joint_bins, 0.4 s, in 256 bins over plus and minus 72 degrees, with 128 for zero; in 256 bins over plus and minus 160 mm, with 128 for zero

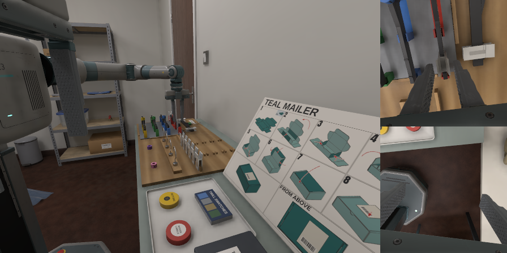R joints -17 128 20 121 122 -71 38, 457 -392 277, 0 0 -100, 0 -100 0, 128. L joints 87 61 -89 99 -92 89 -37, 595 417 95, 0 0 -100, 97 25 1, 33. Torso joints 709. Base. Camera 612 -589 352, 5 96 -29, 100 -6 -3

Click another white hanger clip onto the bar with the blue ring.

128 128 128 128 128 128 128 255 131 116 128 132 130 131 144 66 129 128 128 128
